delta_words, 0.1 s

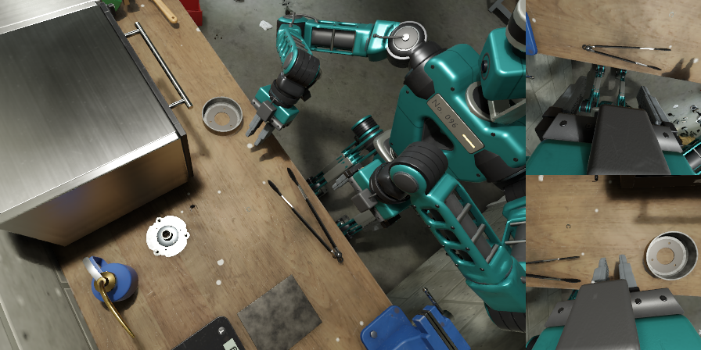R 86 681 356, -34 88 -34, -70 0 72, 22. L 282 578 159, 0 100 0, -55 0 84, 94. Camera 776, 14 93 34, 99 -15 0

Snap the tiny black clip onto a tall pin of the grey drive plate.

R left 4 down 7 near 53 tipnear 1 ccw 1 tipleft 1 L right 0 tipaway 0
